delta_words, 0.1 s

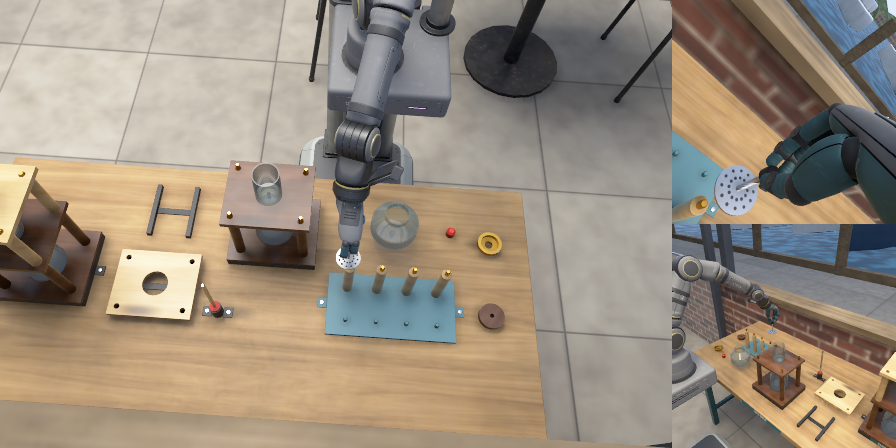R 54 926 416, 0 100 0, -15 0 -99, 6, tips 13 29 105, 18 48 106, 3 47 105. Base. Camera 1206, 2 90 45, 100 -3 0

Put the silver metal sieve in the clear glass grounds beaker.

R up 1 away 1 close 6t501508498i499493498m500497499 B450500500
